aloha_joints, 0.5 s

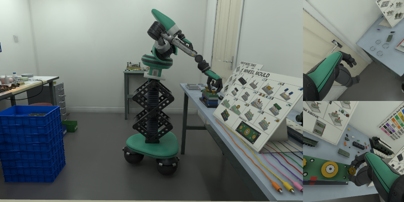R joints 46 126 -70 108 108 -21 6, 334 -615 903, 0 0 -100, 93 -37 0, 19, tips 15 30 124, 24 64 126, 6 63 125, -9 41 58, -21 40 52. L joints 131 106 -79 132 103 -90 15, 335 347 1124, 1 0 -100, -96 26 -1, 36, tips 15 -21 124, 24 -72 125, 6 -73 126, -10 -40 66, -21 -39 60. Torso joints 220. Base. Camera -77 -1841 1164, 2 97 -26, 100 -1 2
[2.282, 1.847, -1.373, 2.309, 1.806, -1.570, 0.257, 0.38, 0.015, -0.021, 0.124, 0.024, -0.072, 0.125, 0.006, -0.073, 0.126, -0.010, -0.040, 0.066, -0.021, -0.039, 0.060, 0.798, 2.202, -1.224, 1.890, 1.881, -0.370, 0.113, 0.20, 0.015, 0.030, 0.124, 0.024, 0.064, 0.126, 0.006, 0.063, 0.125, -0.009, 0.041, 0.058, -0.021, 0.040, 0.052, 0.220, 0.000, 0.000, 0.000]

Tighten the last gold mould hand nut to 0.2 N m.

[2.282, 1.847, -1.373, 2.308, 1.807, -1.569, 0.256, 0.37, 0.015, -0.021, 0.124, 0.024, -0.072, 0.125, 0.006, -0.072, 0.125, -0.010, -0.040, 0.065, -0.021, -0.039, 0.060, 0.571, 2.249, -1.053, 2.005, 1.211, -0.501, 1.292, 0.05, 0.017, 0.041, 0.121, 0.022, 0.056, 0.124, 0.006, 0.059, 0.123, -0.010, 0.042, 0.057, -0.021, 0.042, 0.051, 0.220, 0.000, 0.000, 0.000]
